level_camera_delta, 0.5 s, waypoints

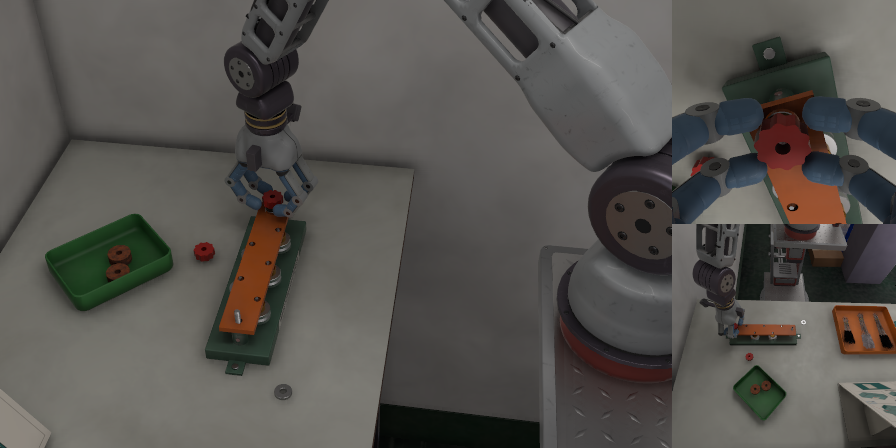R -110 902 1050, 0 100 -1, 91 -1 -41, 21, tips 18 -18 131, 18 18 130, -18 18 131, -18 -18 130. Base. Camera 972, -1 67 74, 100 2 0

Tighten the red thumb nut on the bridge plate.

R500501500500376501501t500499500i500501501m500500500r500499501 B500500500
